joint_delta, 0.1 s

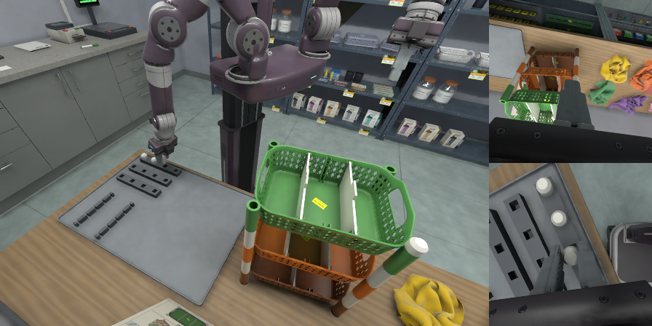R joints 115 32 85 57 -110 19 -14, -135 -451 79, -36 -6 -93, -14 99 -1, 23. L joints -19 3 21 101 24 44 -65, 415 -3 480, 13 -34 -93, 93 37 0, 0. Torso joints 919. Base. Camera 567 -671 680, -52 51 -68, 67 74 5

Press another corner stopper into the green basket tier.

R451389465643546501477478 L500495513492500501500500 B500500500
